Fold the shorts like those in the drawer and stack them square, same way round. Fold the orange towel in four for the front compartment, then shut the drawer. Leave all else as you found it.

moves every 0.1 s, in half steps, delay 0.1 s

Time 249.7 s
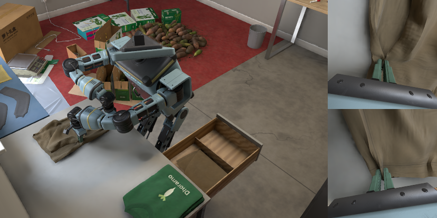C542 R422847586500600499434500575009e362766629 L381847546496600496434500575007e454776523

R500504502502500498495
hold
R500504502500500500500
hold
hold
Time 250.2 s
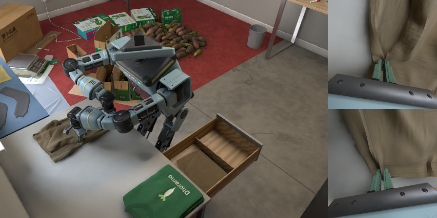C542 R422847586500600500434500575008e362766629 L381847546496600496434500575007e454776523

R500500500 L500496500
R500494500 L500490498
R502484498 L503482496
R505478495 L505478495
R509476491 L508476491
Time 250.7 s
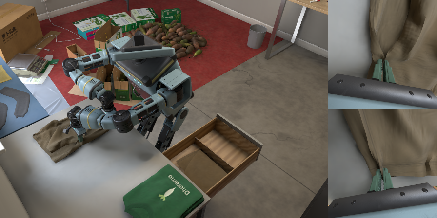C542 R422845586500600500434500575007e362765629 L381845546496600496434500575006e454775522

R512476488 L508478489
R512478486 L510480487
R513482484 L512482488
R512486488e506488487 L510486487
R509490491e506488489 L508490491
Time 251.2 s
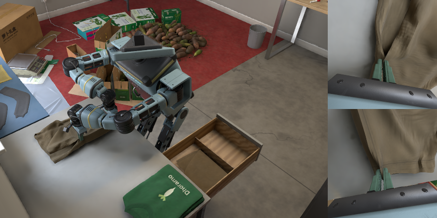C542 R425839583500600500434500575007e364763625 L383839543496600496434500575006e456772518

hold
hold
L500500500
hold
hold
R500512498
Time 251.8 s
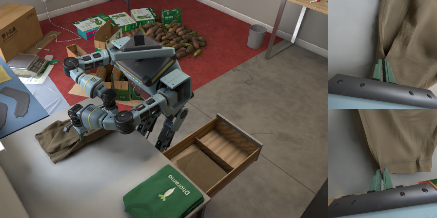C542 R426838582500600500434500575007e365761624 L384838542496600497434500575006e457772517

R500524498
R502530498
R502528498
R502516498
R500506500
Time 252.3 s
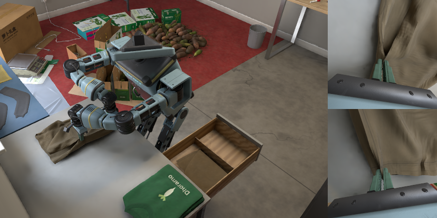C542 R426843581500600500434500575007e365765623 L384838542496600496434500575006e457772517

hold
hold
R500500500500500500510
R500500500500500500507
hold
hold
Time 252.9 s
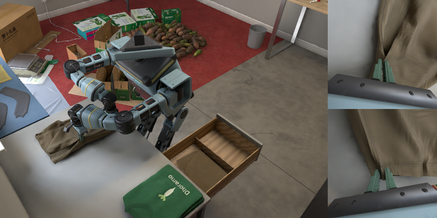C542 R426844581500600500434500575015e365765623 L384838542496600496434500575006e457772517

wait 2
R500500500500500500493
R500500500500500500493
R500500500500500500495
R500500500500500500495
hold
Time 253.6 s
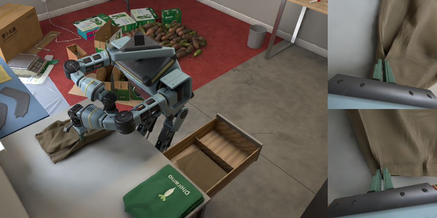C542 R426844581500600500434500575008e365765623 L384838542496600496434500575006e457772517

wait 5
R505488497 L505500495
R509476491 L508500491
R512470490 L510500489
R510472489 L509500491
R505484495 L505500493
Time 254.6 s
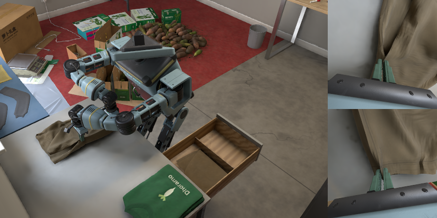C542 R427840580500600500434500575008e366763622 L385838541496600496434500575006e459772516

hold
R500500500
hold
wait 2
R500500500500500500510
R500500500500500500507
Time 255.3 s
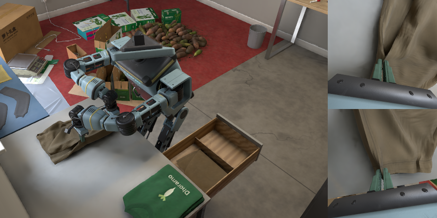C542 R428838579500600500434500575008e366762621 L386838540496600497434500575006e459772515

hold
hold
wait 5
R500504498500500500525
R503510496
R503516496
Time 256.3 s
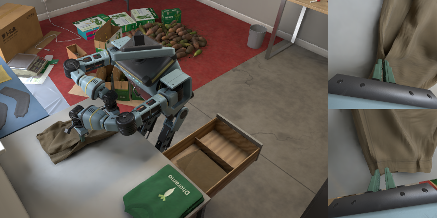C542 R428838579500600500434500575015e366762621 L386838540496600497434500575006e459772515

R503520494
R503522492e506508491
R503520494
R503516496
R503512496 L500498500
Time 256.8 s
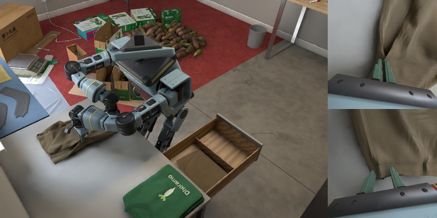C542 R429843578500600500434500575040e368765619 L386838540496600497434500575006e459772515

hold
R500502498
hold
hold
R500500500500500500460
hold
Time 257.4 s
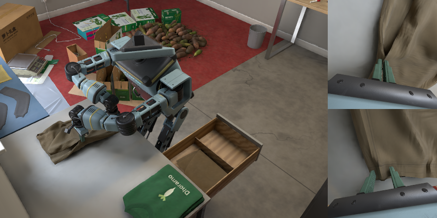C542 R429845577500600500434500575040e368766618 L386838540496600497434500575006e459772515

hold
hold
hold
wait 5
R502494500 L503500496e503492496
R502486498 L507500493
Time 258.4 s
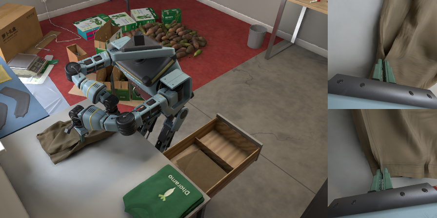C542 R429845577500600500434500575006e368766618 L386838540496600497434500575006e459772515

R505480493 L510500489
R510476489 L512500488
R514478486 L513500484
R515482484 L513500484
R512486486 L510500487
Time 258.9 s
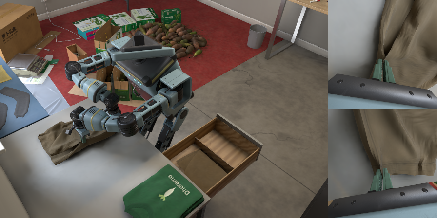C542 R431840575500600500434500575006e369764616 L389838537496600497434500575006e462771512

R510492489 L508500491
R505496493
hold
hold
hold
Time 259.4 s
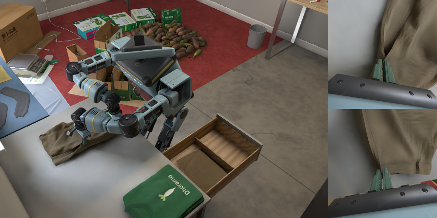C542 R433838573500600500434500575006e371763614 L390838535496600497434500575006e463771510

hold
R500510500
R500522500
R500526500
R500524500
R500514500
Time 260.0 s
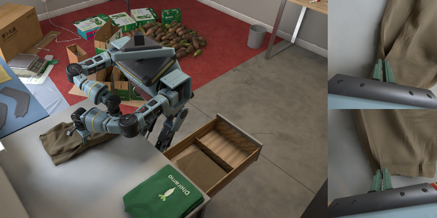C542 R433842573500600500434500575006e371765614 L390838535496600497434500575006e463771510

R500506500
Re500494498
hold
hold
R500498500500500500518
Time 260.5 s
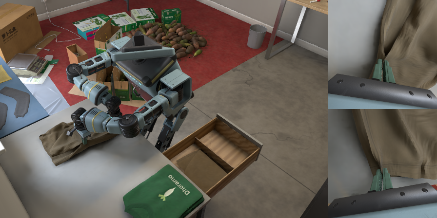C542 R433844573500600500434500575006e372766613 L390838535496600497434500575006e463771510

hold
R500500500
hold
hold
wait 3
R500500500500500500476
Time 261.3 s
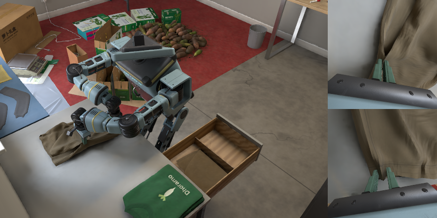C542 R433843573500600500434500575024e371766613 L390838535496600497434500575006e463771510

hold
hold
hold
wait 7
R502496500 L503500496
R502490498 L505500495
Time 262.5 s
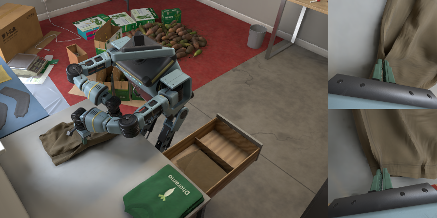C542 R433843573500600500434500575005e372766613 L390838535496600497434500575006e463771510

R505484495 L508500491
R508482491 L510500489
R512482488 L510500487
R512484486 L510500487
R510488487 L509500491
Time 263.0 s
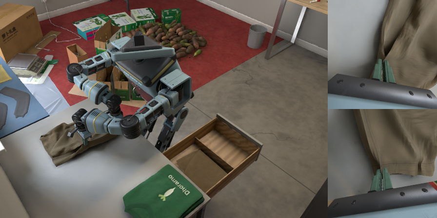C542 R435840571500600500434500575005e373764612 L392838533496600497434500575006e465771508

R508492491 L507500493
hold
hold
R500500500
hold
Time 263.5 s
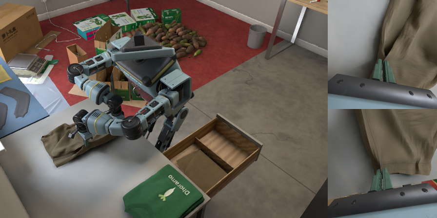C542 R436838569500600500434500575005e374763610 L394838531496600497434500575006e467771507

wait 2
R502508498 L500506498
R505516495 L503514496
R505524493 L505524493
R507526493 L508526491
R507524493 L507524493e507506497
